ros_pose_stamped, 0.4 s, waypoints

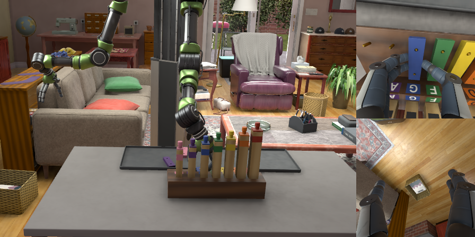R 274 -599 114, 0 0 -100, 100 0 0, 126, tips 0 -75 146, 12 74 147, -12 74 147. L 518 542 44, 10 2 -100, -54 84 -4, 22, tips 0 20 144, 12 -20 146, -12 -19 146. Base. Camera 1790 1198 722, -81 -49 -31, -53 85 3
right_pose: {position: {x: 0.2744, y: -0.5989, z: 0.1144}, orientation: {x: -0.707, y: -0.707, z: 0.000, w: 0.001}}
right_gripper: {position: 0.1261}
right_thumb: {thumb_x: 0.0000, thumb_y: -0.0748, thumb_z: 0.1456}
right_index: {index_x: 0.0115, index_y: 0.0736, index_z: 0.1467}
right_middle: {middle_x: -0.0115, middle_y: 0.0736, middle_z: 0.1467}
left_pose: {position: {x: 0.5180, y: 0.5424, z: 0.0436}, orientation: {x: -0.281, y: 0.958, z: -0.005, w: 0.048}}
left_gripper: {position: 0.0223}
left_thumb: {thumb_x: 0.0000, thumb_y: 0.0195, thumb_z: 0.1441}
left_index: {index_x: 0.0115, index_y: -0.0202, index_z: 0.1461}
left_middle: {middle_x: -0.0115, middle_y: -0.0195, middle_z: 0.1465}
base: {forward: 0.0000, left: 0.0000, turn_left: 0.000}

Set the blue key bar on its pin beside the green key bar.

right_pose: {position: {x: 0.2743, y: -0.5988, z: 0.1145}, orientation: {x: -0.707, y: -0.707, z: 0.000, w: 0.001}}
left_pose: {position: {x: 0.5190, y: 0.5410, z: 0.0446}, orientation: {x: -0.281, y: 0.958, z: -0.005, w: 0.048}}
left_gripper: {position: 0.0243}
left_thumb: {thumb_x: 0.0000, thumb_y: 0.0215, thumb_z: 0.1443}
left_index: {index_x: 0.0115, index_y: -0.0217, index_z: 0.1461}
left_middle: {middle_x: -0.0115, middle_y: -0.0211, middle_z: 0.1465}
